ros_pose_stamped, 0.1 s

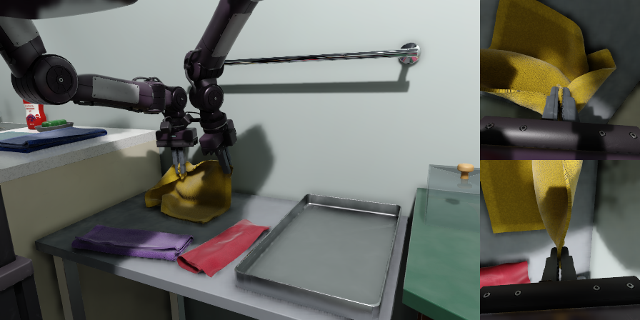R 560 23 846, 32 -5 -95, 95 1 32, 3. L 573 189 825, 5 0 -100, -25 97 -1, 5. Base. Camera -257 -432 1104, 86 44 -25, 44 -90 -4
right_pose: {position: {x: 0.5597, y: 0.0231, z: 0.8464}, orientation: {x: 0.696, y: 0.699, z: 0.095, w: 0.133}}
right_gripper: {position: 0.0031}
left_pose: {position: {x: 0.5729, y: 0.1893, z: 0.8249}, orientation: {x: -0.127, y: 0.992, z: -0.004, w: 0.024}}
left_gripper: {position: 0.0051}
base: {forward: 0.0000, left: 0.0000, turn_left: 0.000}

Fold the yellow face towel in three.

right_pose: {position: {x: 0.5644, y: 0.0237, z: 0.8404}, orientation: {x: 0.696, y: 0.700, z: 0.091, w: 0.131}}
right_gripper: {position: 0.0040}
left_pose: {position: {x: 0.5826, y: 0.1878, z: 0.8117}, orientation: {x: -0.127, y: 0.991, z: -0.007, w: 0.041}}
left_gripper: {position: 0.0049}
base: {forward: 0.0001, left: 0.0000, turn_left: 0.000}
